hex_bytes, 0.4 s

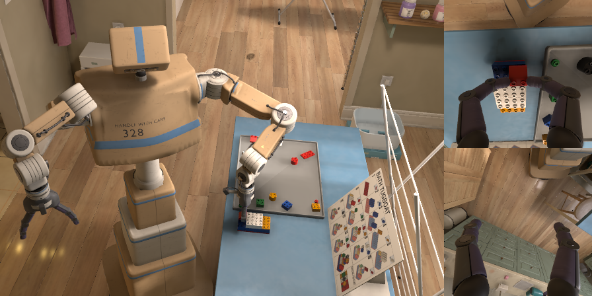R -451 1064 838, 0 100 0, 92 0 40, 126, tips 0 -74 146, 0 74 147. L 150 1385 1185, 1 100 1, 9 -1 100, 25, tips 0 22 130, 0 -20 131. Base. Camera 1431, 3 66 75, 100 -5 0

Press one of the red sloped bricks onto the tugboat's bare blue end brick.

8057FD80080080080000080080080080080080080980386D800800800EA4800800800800800800800800800
